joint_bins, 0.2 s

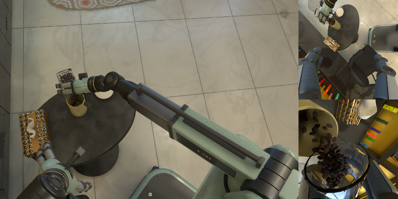R joints 4 70 152 66 -33 -115, 768 -94 880, 74 45 -50, 6 69 72, 14, tips 0 -32 144, 12 -2 144, -12 0 145. L joints 1 115 11 15 -103 0, 490 114 1152, 21 -25 -94, -97 5 -23, 126, tips 0 75 145, 12 -74 147, -12 -74 147. Torso joints 688. Camera 337 112 1880, 12 -36 -93, -80 -58 12

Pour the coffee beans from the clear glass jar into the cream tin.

128 126 126 137 130 113 0 128 128 128 128 128 128 128 128 128 128 128 128 128 128 128 255 128 128 128 128 128 128 128 128 128 128
